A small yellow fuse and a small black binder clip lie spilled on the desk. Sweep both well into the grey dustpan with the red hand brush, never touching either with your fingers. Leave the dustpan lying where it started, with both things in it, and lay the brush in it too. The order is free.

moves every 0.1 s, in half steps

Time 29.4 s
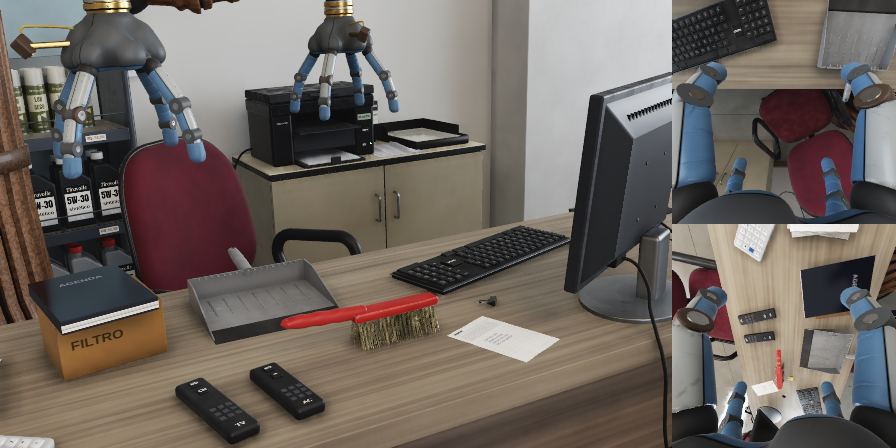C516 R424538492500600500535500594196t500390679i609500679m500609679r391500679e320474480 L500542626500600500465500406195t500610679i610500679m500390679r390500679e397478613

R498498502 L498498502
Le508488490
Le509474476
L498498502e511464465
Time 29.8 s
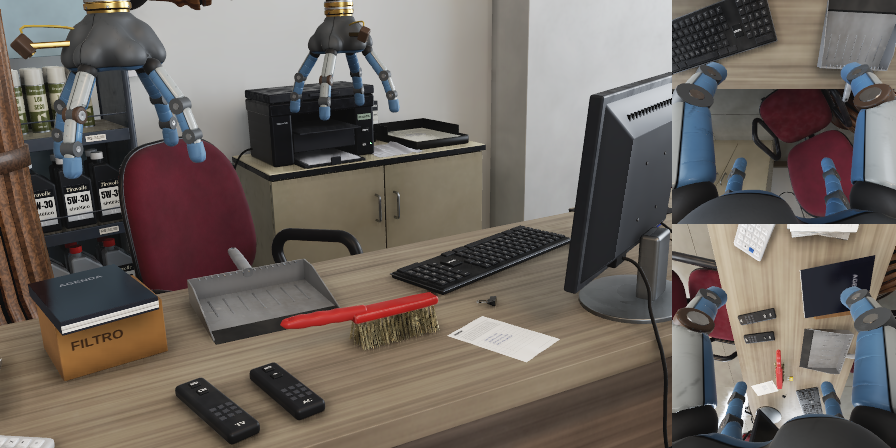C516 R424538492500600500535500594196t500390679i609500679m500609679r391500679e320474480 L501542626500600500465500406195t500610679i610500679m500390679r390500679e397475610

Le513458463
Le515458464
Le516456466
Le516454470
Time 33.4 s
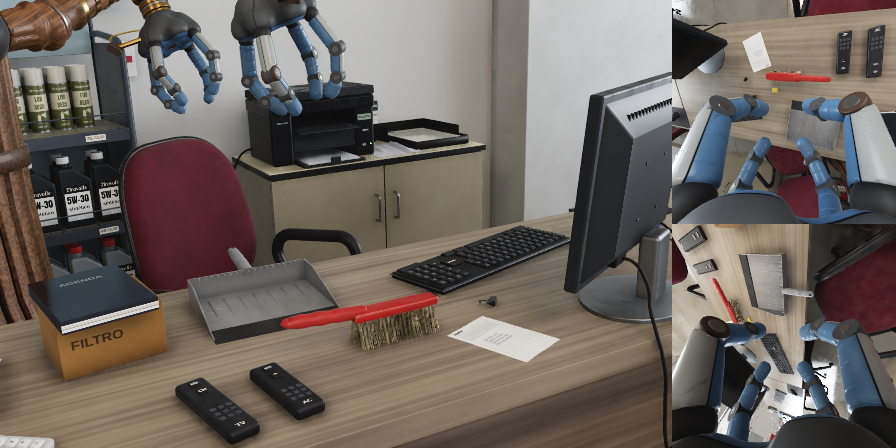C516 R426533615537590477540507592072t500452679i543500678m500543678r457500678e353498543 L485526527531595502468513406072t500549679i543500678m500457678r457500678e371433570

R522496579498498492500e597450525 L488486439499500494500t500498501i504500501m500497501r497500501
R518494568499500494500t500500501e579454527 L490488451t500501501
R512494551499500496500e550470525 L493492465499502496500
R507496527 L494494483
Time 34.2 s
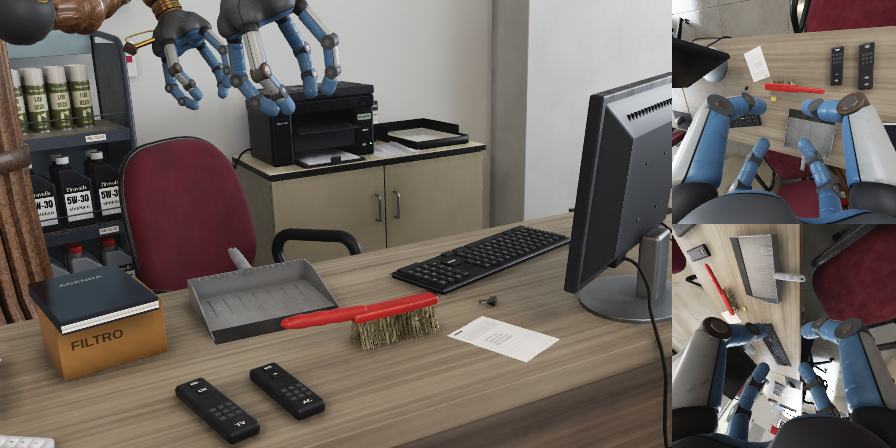C516 R430532629541588476540507591074t500454679i547500679m500547679r453500679e370489550 L483524514535594502468514406073t500546679i547500679m500453679r453500679e374433570

L499498504
L497496507
R499498504 L498496509
L497496507
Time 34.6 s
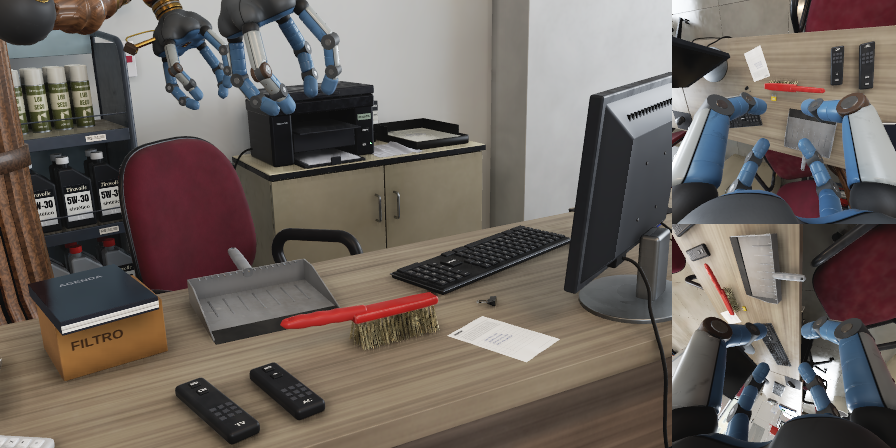C516 R430532630541588476540507592074t500454679i547500679m500547679r453500679e370489550 L483524515535594502468514406074t500546679i547500679m500453679r453500679e373433570

hold
R498500502
hold
hold
R498506502 L498504502
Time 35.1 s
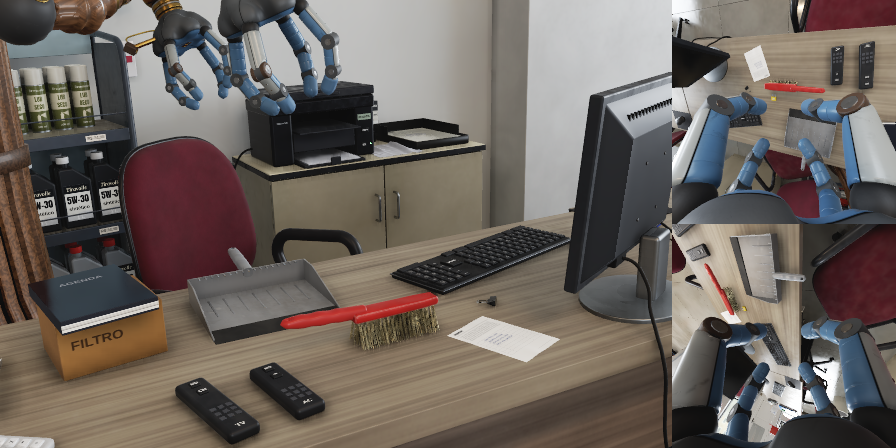C516 R430532630541588476540507592074t500454679i547500679m500547679r453500679e370489550 L483524515535594502468514406074t500546679i547500679m500453679r453500679e373433570

R498514502e502512498 L496512503e513514504
R498520502e504524497 L497520505e511524502
R498528502e504532497 L499526504e511532502
R498534502e502536498 L498532502e513538504
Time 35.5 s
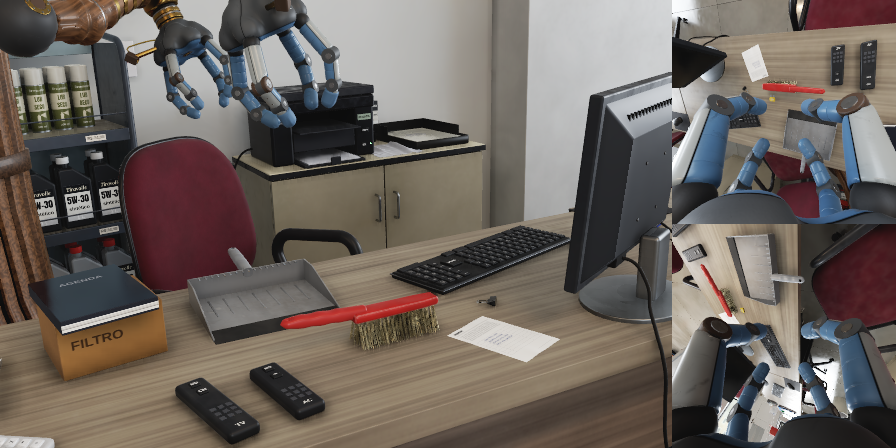C516 R430537630541588476540507592074t500454679i547500679m500547679r453500679e370493550 L483529515535594502468514406074t500546679i547500679m500453679r453500679e373437570

R498542502e500540498 L498542502e513544505
R499548504e498542498 L499548504e516548507
R499550504e498542498 L499548504e516546507
R498544502e500540498 L496540503e513542504
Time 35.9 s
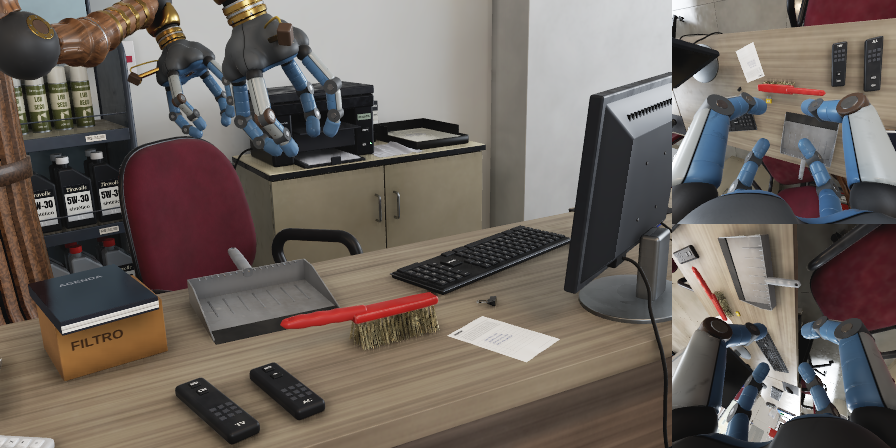C516 R430548630541588476540507592074t500454679i547500679m500547679r453500679e370502550 L483541515535594502468514406074t500546679i547500679m500453679r453500679e374447571

R498538502e501538496 L496536503e511540504
R498538502e502538498 L496536503e511540504
R498536502e502538498 L498534502e511540504
R498538502e502540498 L498536502e513540504
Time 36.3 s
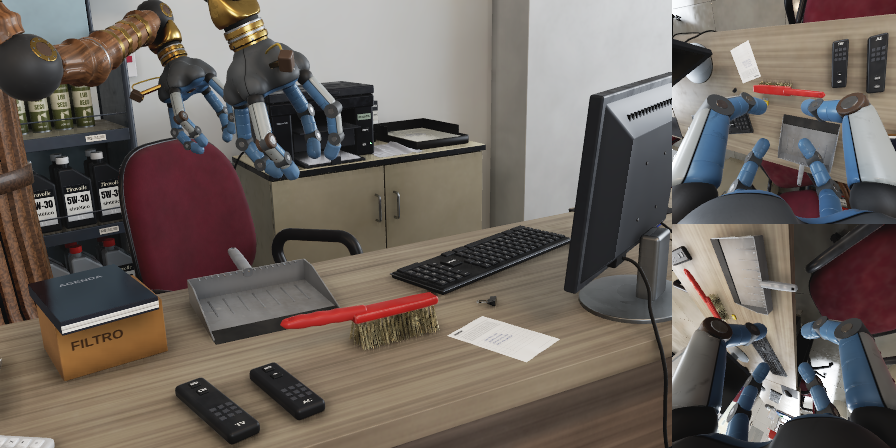C516 R430556630541588476540507592074t500454679i547500679m500547679r453500679e370511550 L483548515535594502468514406074t500546679i547500679m500453679r453500679e374456571

R498540502e502540498 L499540504e513542504
R498540502e502540498 L499538504e511542504
R498540502e500540498 L498538502e511542504
R498540502e500540498 L496538503e511540504
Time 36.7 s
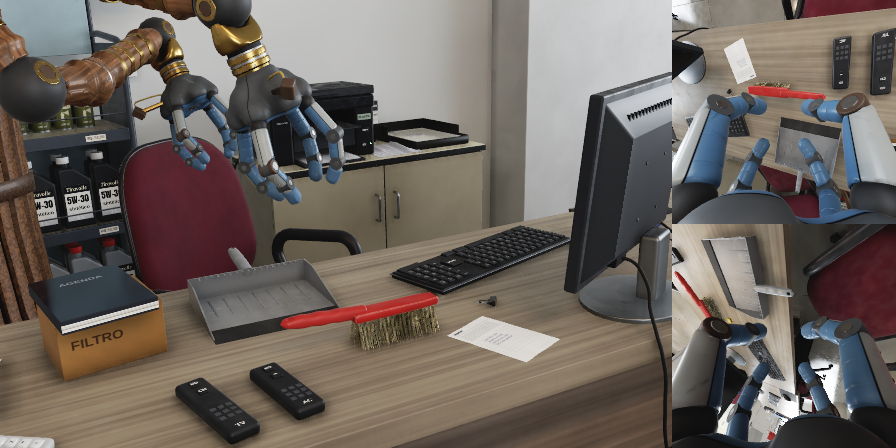C516 R430565630541588476540507592074t500454679i547500679m500547679r453500679e370520550 L483557515535594502468514406074t500546679i547500679m500453679r453500679e374465571

R498538502e502538498 L497536505e511540504
R498536502e502538498 L498534502e511540504
R498536502e502538498 L498536502e511540504
R498536502e502538498 L498536502e511540504
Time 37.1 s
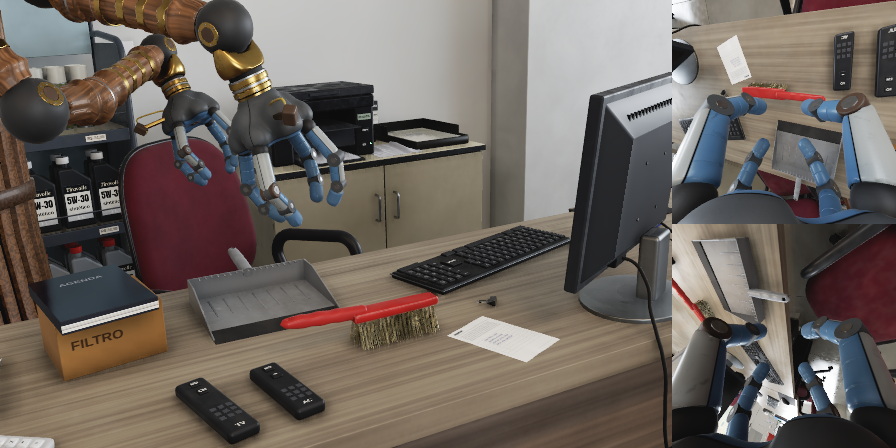C516 R430575630541588476540507592074t500454679i547500679m500547679r453500679e370529550 L483567515535594502468514406074t500546679i547500679m500453679r453500679e374474571

R498540502e502538498 L498538502e511540504
R498540502e502540498 L499538504e511540504
R498540502e500540498 L499538504e511542504
R498536502e500538498 L496534503e511540504
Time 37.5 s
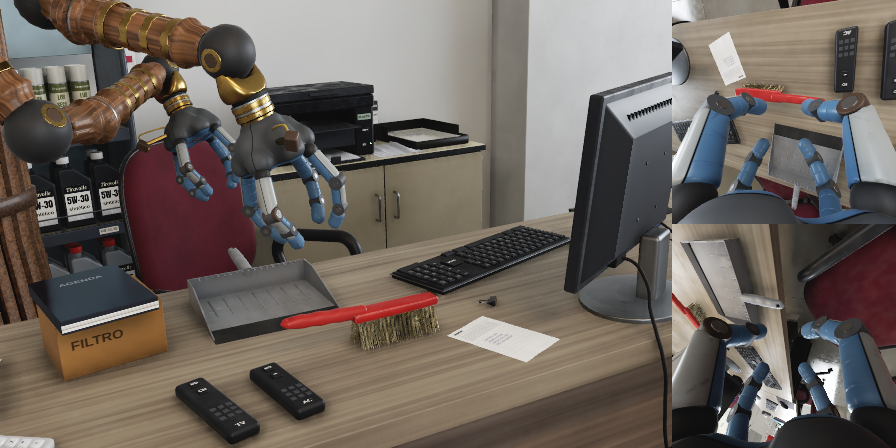C516 R430584630541588476540507592074t500454679i547500679m500547679r453500679e370538550 L483576515535594502468514406074t500546679i547500679m500453679r453500679e374483571

R498534502e502536498 L496534503e511538502
R498536502e502538498 L498534502e511538502
R498542502e500540498 L498540502e513542504
R498540502e500540498 L498538502e511542504
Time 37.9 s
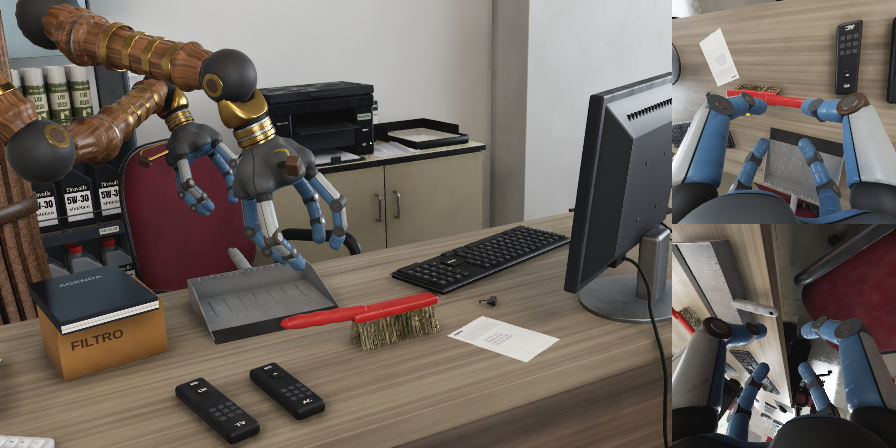C516 R430592630541588476540507592074t500454679i547500679m500547679r453500679e370546550 L483584515535594502468514406074t500546679i547500679m500453679r453500679e374491571

R498538502e502540498 L499538504e511540504
R498538502e502540498 L498536502e511540502
R498540502e502540498 L498538502e511542504
R500540502e502540498 L498538502e511542504
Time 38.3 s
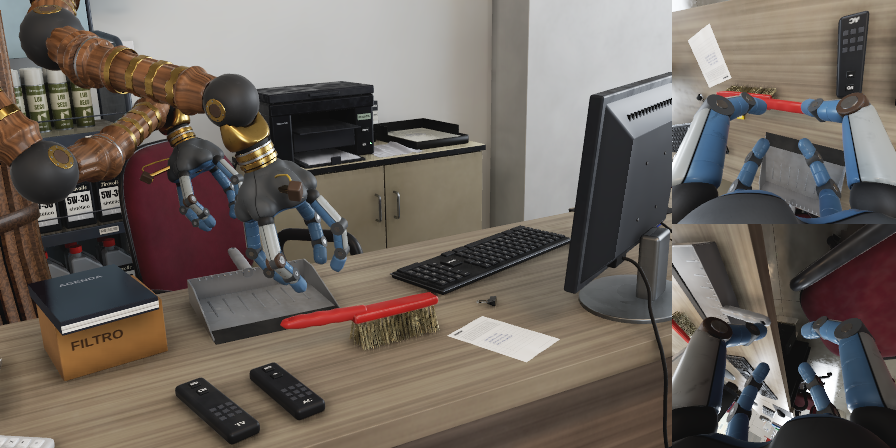C516 R430600630541588476540507592074t500454679i547500679m500547679r453500679e370555550 L483592515535594502468514406074t500546679i547500679m500453679r453500679e374500571

R500538502e502540498 L498536502e509540502
R498532502e504540497 L498530502e506538501
R498524502e504534497 L498522502e506532501
R498516500e502522498 L498514502e509522502
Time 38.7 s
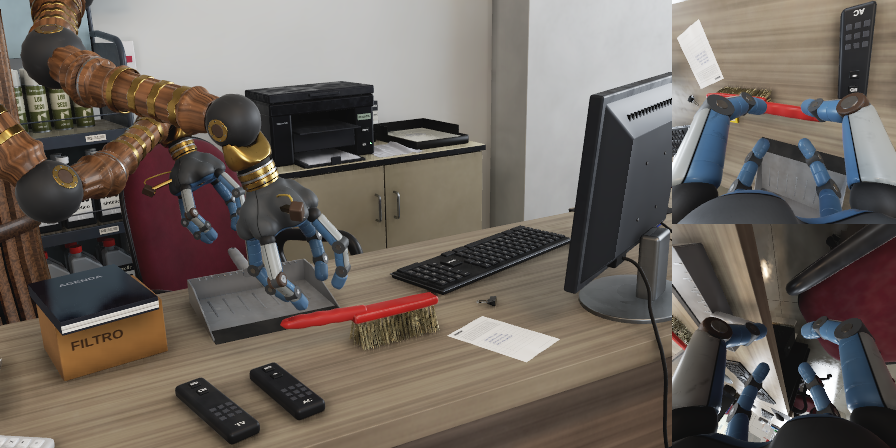C516 R430608630541588476540507592074t500454679i547500679m500547679r453500679e370564550 L483600515535594502468514406074t500546679i547500679m500453679r453500679e374508570

R498508502 L496506503
hold
hold
hold
hold
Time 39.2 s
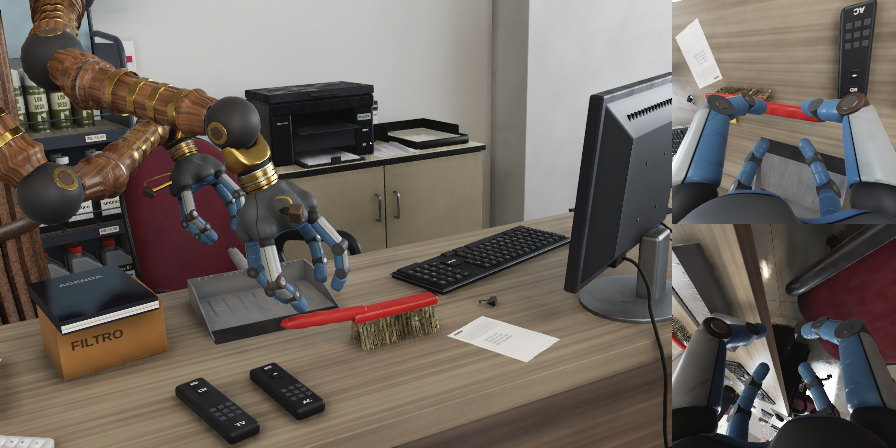C516 R430608630541588476540507592074t500454679i547500679m500547679r453500679e370565550 L483600515535594502468514406074t500546679i547500679m500453679r453500679e373509570

R500516498t500504499i498500500m500498500r502500500 L506518501
R501530496t500509499i492500500m500492500r508500500 L513536502
R503532495t500513500i489500500m500489500r511500500 L515544503
R504526497t500511500i488500500m500488500r511500500 L515540503500500500500
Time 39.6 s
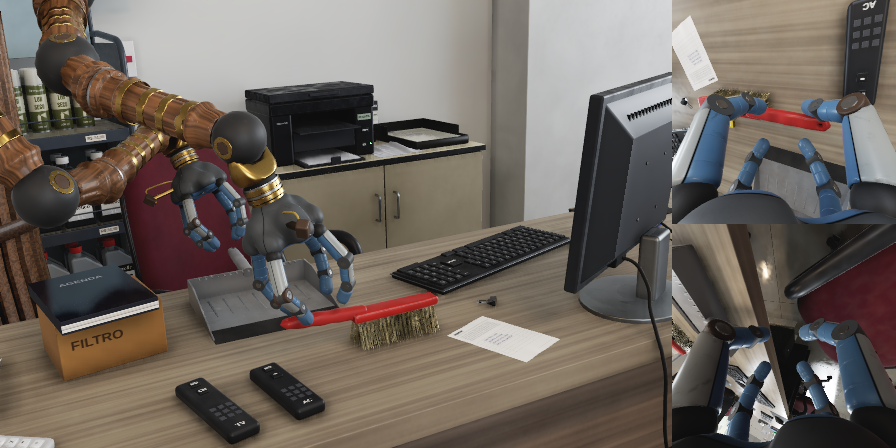C516 R431613629541588476540507591059t500462679i541500679m500541679r459500679e369566549 L485607514534594502468514406074t500546679i547500679m500453679r453500679e380512573

R500516500t500511500i488500500m500488500r512500500 L513536504
Rt500512500i488500500m500488500r512500500 L511528504t500498500i496500500m500503500r503500500
Rt500512500i488500500m500488500r512500500 L505516503t500492500i491500500m500509500r509500500
Rt500511500i488500500m500488500r512500500 Lt500488500i487500500m500512500r512500500
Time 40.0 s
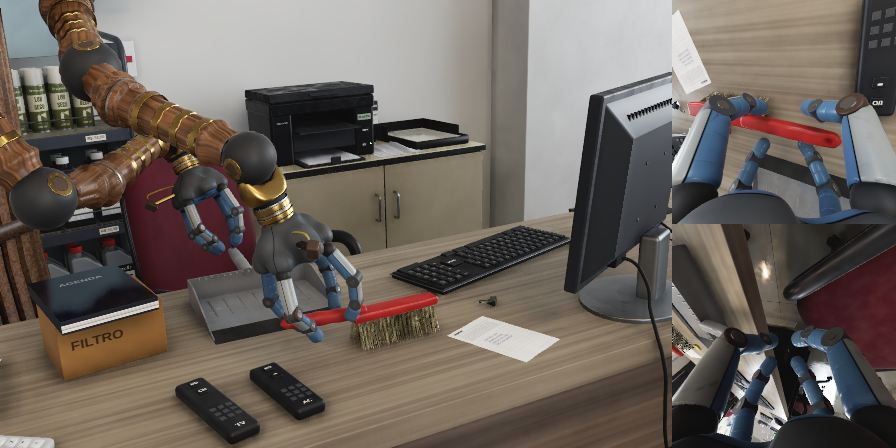C516 R431615629541588476540507592035t500475679i529500679m500529679r471500679e368566549 L488613515535594503469514406071t500545679i545500679m500455679r455500679e387515577

Rt500505500i494500500m500494500r508500500 Lt500488500i487500500m500513500r512500500
Rt500503500i494500500m500494500r506500500 Lt500488500i487500500m500513500r513500500
Rt500502499i496500498m500496498r504500498 Lt500488500i487500499m500513499r513500499
Rt500508496i489500494m500489494r510500494 Lt500488500i487500499m500513499r513500499
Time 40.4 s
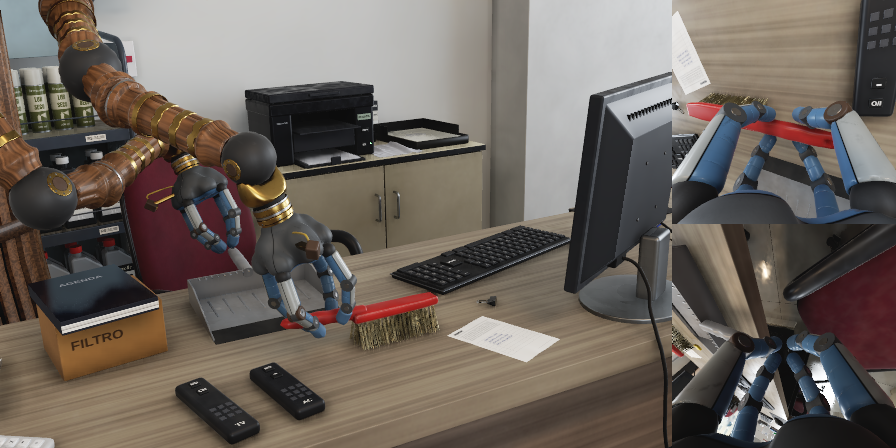C516 R431615629541588476540507592017t500483679i519500679m500519679r481500679e368566549 L488613514535594502468514406037t500528679i528500680m500471679r471500679e387515577

Rt500502499i497500498m500497498r503500498 Lt500499499i495500498m500504498r504500498
Rt500504498i493500497m500492497r508500497 Lt500494495i487499492m501512493r512500493
Rt500507496i489500494m500489494r512500494 Lt500488491i479499486m501521487r521501487
Rt500509495i485500492m500485492r515500492 Lt500484491i476498485m501524486r525501485
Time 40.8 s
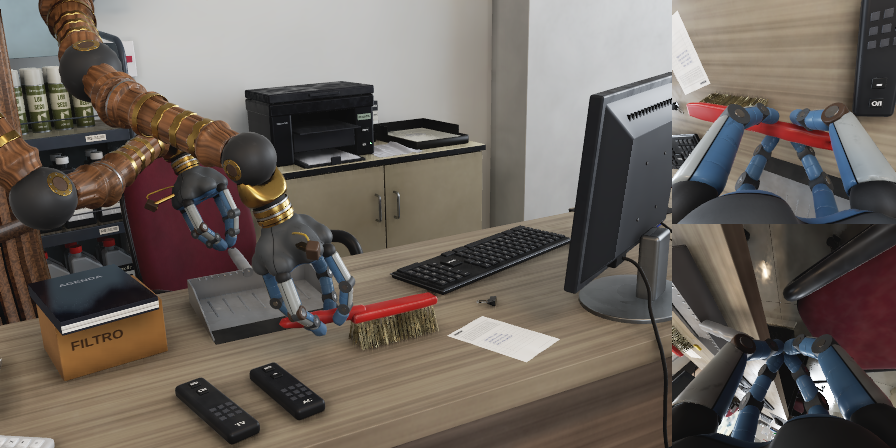C516 R431615629541588476540507592004t500488676i512500675m500511675r489500675e368566549 L488614514534594502468514406030t500525677i524502678m499475678r475499678e387515577

Rt500495503i505500504m500505504r495500504 Lt500486492i478497487r523502487
Ri506500504m500506504r494500504 Lt500487493m503521488
Li480495489m504520489
Lm505520489r522504488
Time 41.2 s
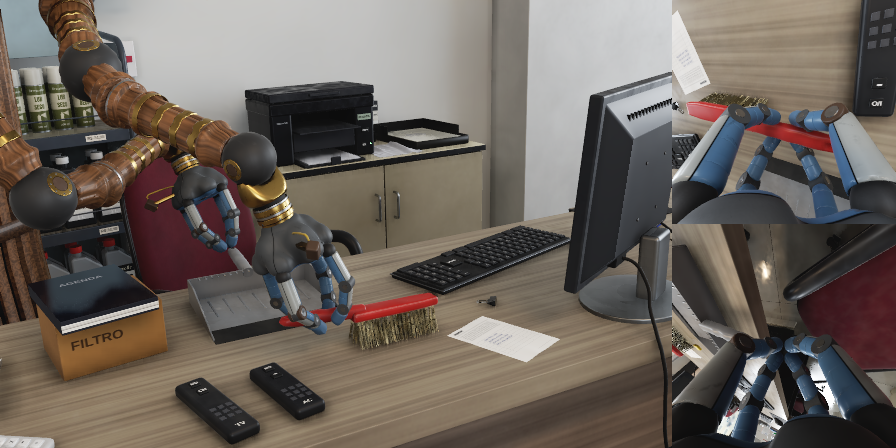C516 R431615629541588476540507592012t500484679i515500678m500515678r485500678e368566549 L488613514534594502468514406027t500523676i523503677m497477677r475498677e387515577

hold
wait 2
L498494502i480494489m506521489r522505488
hold
L496496503
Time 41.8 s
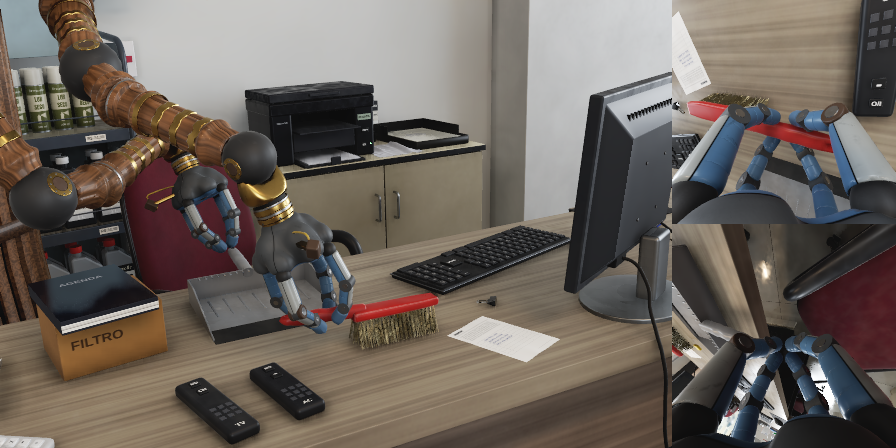C516 R431615629541588476540507592014t500483679i516500679m500516679r484500679e368566549 L488613514534594502468514406027t500523676i523502677m498477677r476498677e387515577

Li480493488r522506487
hold
R500498498 L499482504i480492489m507520488r522507487
R502498491 L501458506500502500500
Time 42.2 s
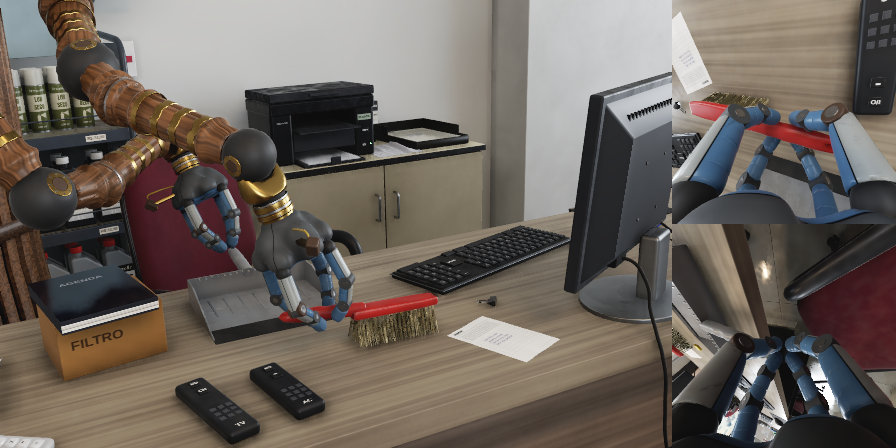C516 R431615628541588476540507592014t500483679i516500679m500516679r484500679e368566549 L488612515534594502468514406027t500523676i523502677m497477677r476499677e386515576

R505500487 L512440518500508500500e484470481
R505500487 L533436540502518500500t499488494i479491488m508521488r521508488e489468484
R505498487 L551446561504526499500e503474493
R505498487 L565470579506534499500e523484504
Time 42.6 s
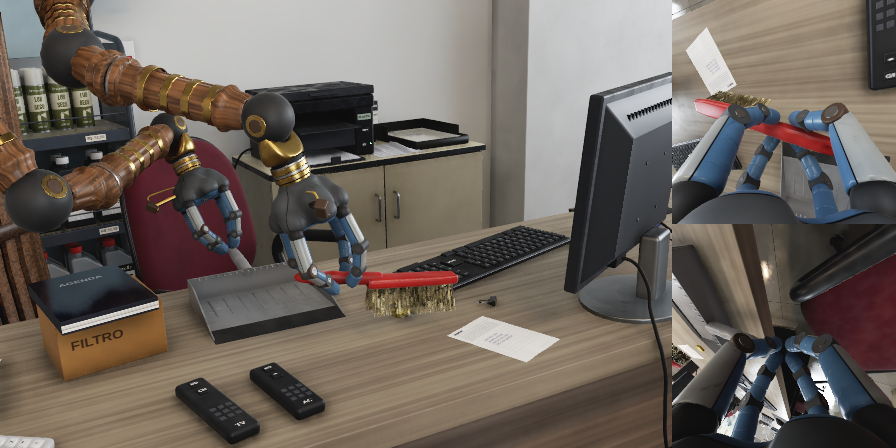C516 R433615624541588476540507592014t500483679i516500679m500516679r484500679e367566546 L496599524534594498453515413027t500523676i523502677m498477677r476499677e382508572

R506500489 L573488587505538497500e539492511
R505500487 L575496589505538497500
R504498489 L573494587505540497500t499488494i478490487m509521488r521509488
L571496590505540497500
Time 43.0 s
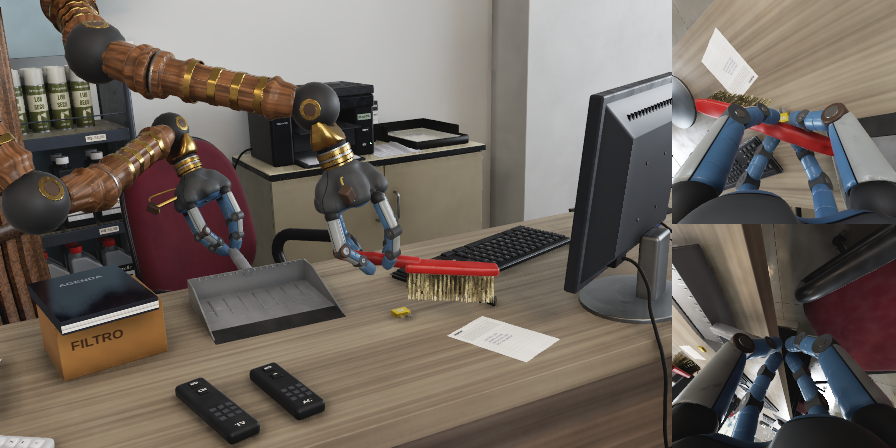C516 R434615622541588476540507592014t500483679i516500679m500516679r484500679e366567544 L513599542533594491430518431027t500523676i523502677m498477677r476499677e391507575

L573496589503538495500e570498535
R498500502 L575496587503540495500e578496541
L575494587503540495500e583496549
L573496587503540495500t499488494i478489487m510521487r521510488e585500556
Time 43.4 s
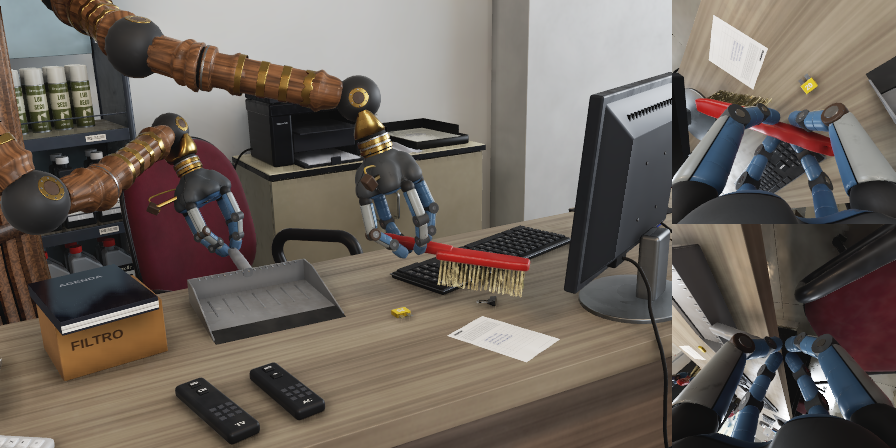C516 R434615622541588476540507592014t500483679i516500679m500516679r484500679e366567544 L531599561531594484413521456027t500523676i523502677m498477677r476499677e406506583

L573496587503540495500e589504568
L571496588503540495500e591502578
L570498586501538494500t499489494i478488487m511521487r521511488
L567502578501534494500
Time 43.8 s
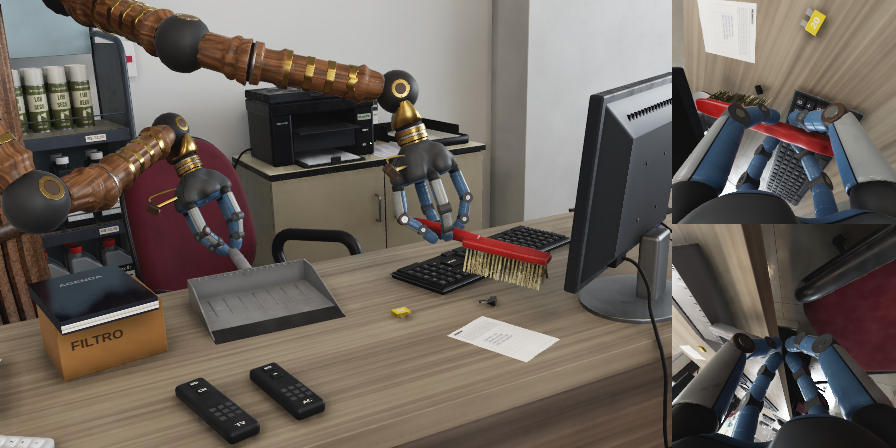C516 R434615622541588476540507592014t500483679i516500679m500516679r484500679e366566544 L547599579527594478404524484027t500523676i523502677m498477677r476499677e424505599

L549514563501528496500
L528522539499518496500
L512518518497508496500t499489494i478487486m512522487r521511488
L501506504t499491496i478487487r515504492
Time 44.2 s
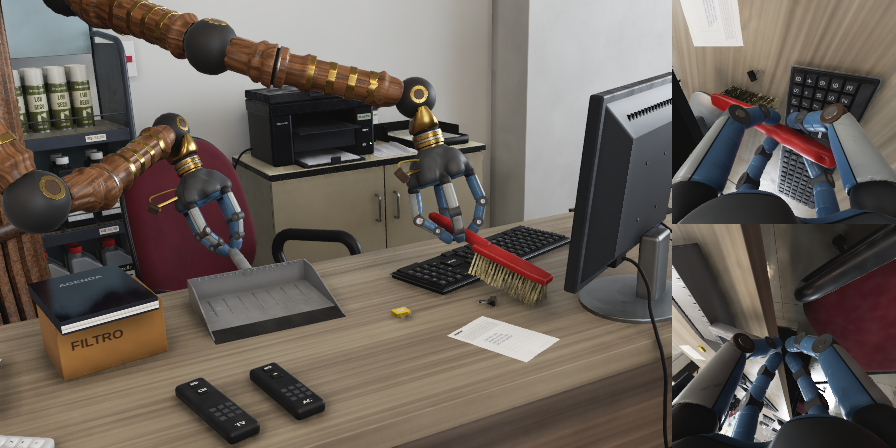C516 R434615622541588476540507592014t500483679i516500679m500516679r484500679e366567544 L554604586526593475403526496024t500520675i522502676m497477677r483508674e435508613

Lt499492496i479487488m513522487r510498495
Lt499492496m514522487r510497495
Lt499493496r510496495
Lt499493496i479488487
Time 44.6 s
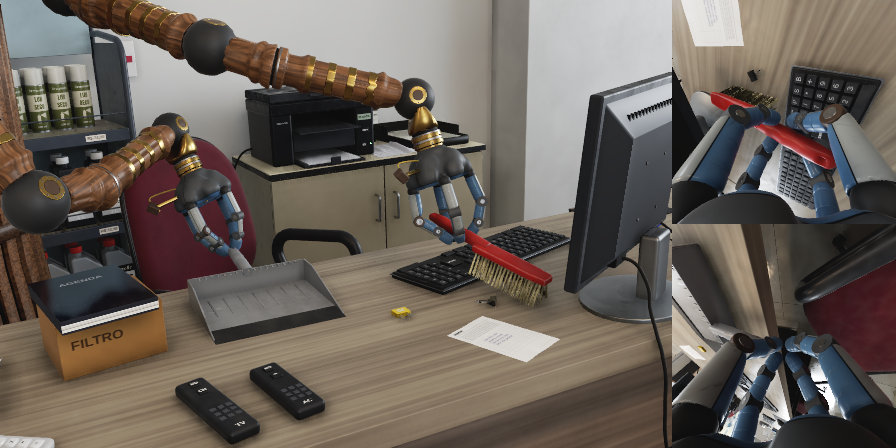C516 R434615622541588476540507592014t500483679i516500679m500516679r484500679e366566544 L554604586526593475404526495024t500520675i522502677m498476677r483507674e435508612

Lt499493496m514523486r510496494
R497498496 Lt499494496m515523486
Lt499494497r509495495
R498498498 Lt499494497m514523486
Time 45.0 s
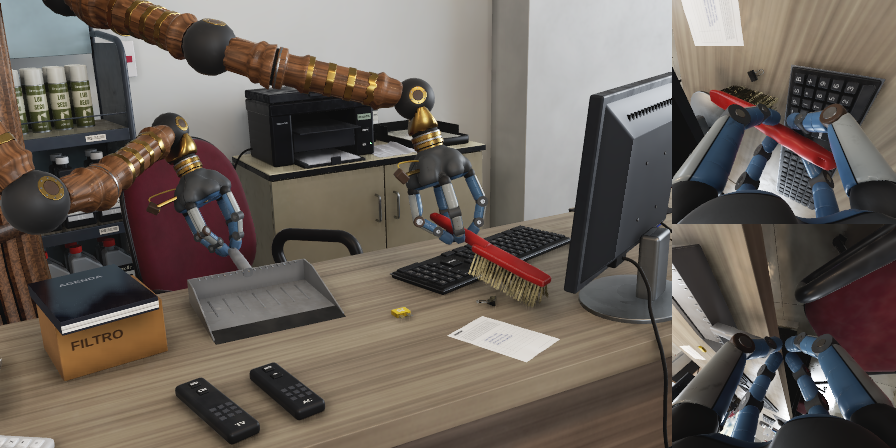C516 R434615622541588476540507592014t500483679i516500679m500516679r484500679e366567544 L554604586526593475404526495024t500519675i522502677m499476677r483505674e435508612

Lt499495497r509495495
Lt499495497i478488487r509495495
L496500501t499495498
L500518498491502496500t499496498r508495496
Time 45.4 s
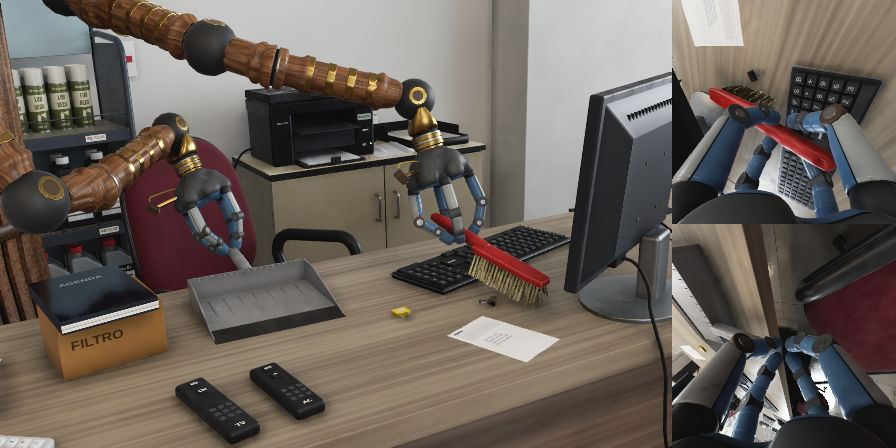C516 R434615622541588476540507592014t500483679i516500679m500516679r484500679e366567544 L554604586526593475404526495024t500519674i522502677m499476677r483504674e435508613

L502536498480502492500t499496498r508494496
L502548500474500491500m512524485r508494495
L503548495473502489500t499496498r509495495e520528549
L504532489480512492500t499497498i478486486e532522569
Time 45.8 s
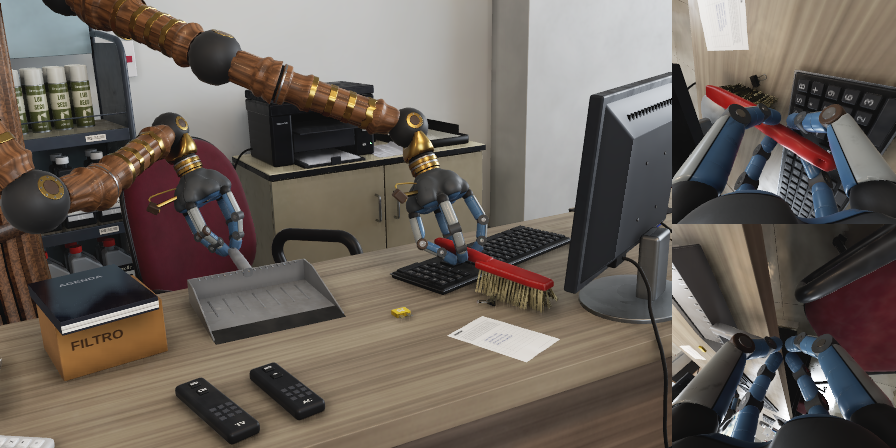C516 R434615622541588476540507592014t500483679i516500679m500516679r484500679e366566544 L555614584532585459405531491024t500519675i522503676m500475677r482503675e436514618

L502514481489522496500t499497498r510495494e546520597
L488504482496524499500e536516578
L470502482498522500500t499498499r509495495e512510528
L461502479500510500500t499498499m511525486e487504468
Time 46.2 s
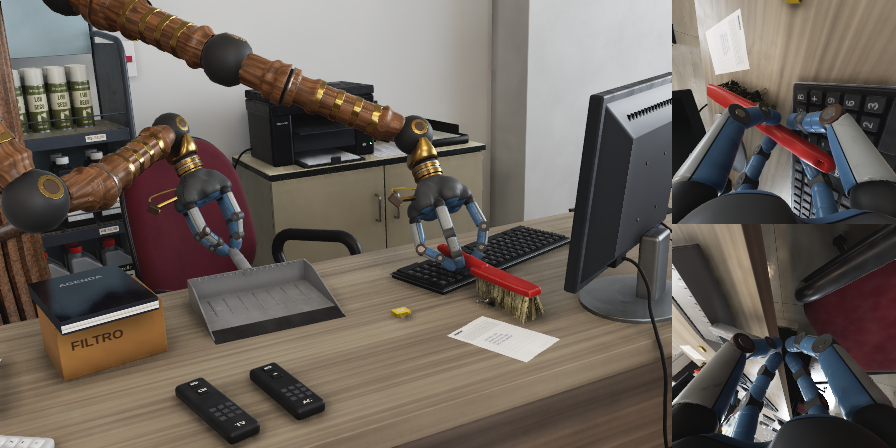C516 R434615622541588475540507591014t500483679i516500679m500516679r484500679e366566544 L553616580526582449406533505024t500518674i522503676m500475676r482501675e440515627

L457498480502496500500e467498425
L453494477502486502500e454496415
L449496478502478502500i478487487r509495495
L449498478500474502500
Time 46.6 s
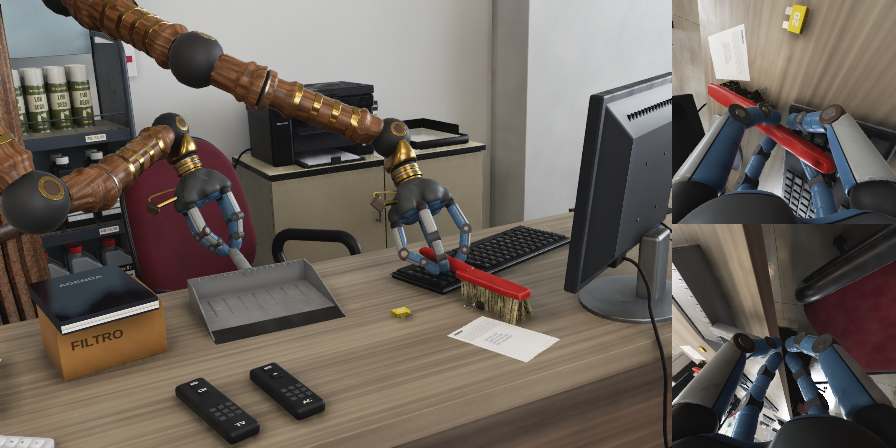C516 R434615622541588475540507591014t500483679i516500679m500516679r484500679e366567544 L544616576532582452406533494024t500518674i522503676m500475676r482501675e428514607

L450500475500472502500m510525485
L452500473502470502500t500499499
L452500473502470502500r508495495
L452498473502468502500
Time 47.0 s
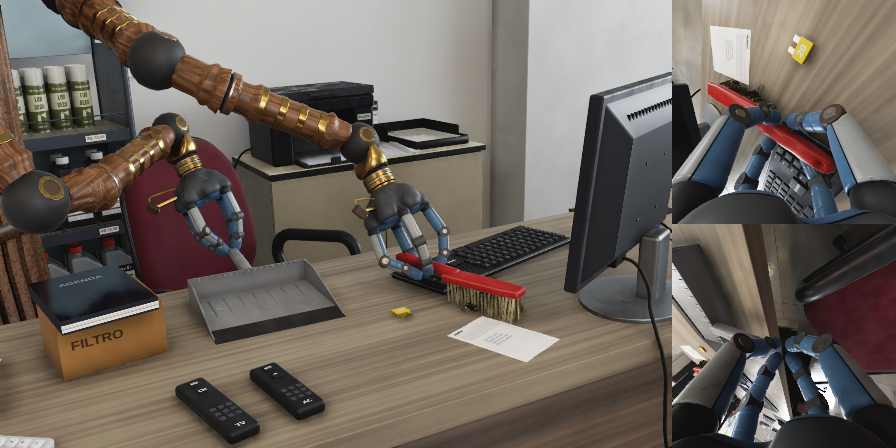C516 R434615622541588475540507591014t500483679i516500679m500516679r484500679e366567544 L535616571542582461410533472024t500519674i522503676m500475676r482501675e413512591

L450500475500468502500t500499500e445484450
L449500482500468502500
L447500492502470502500r508495495
L449498500502476502500m509525485
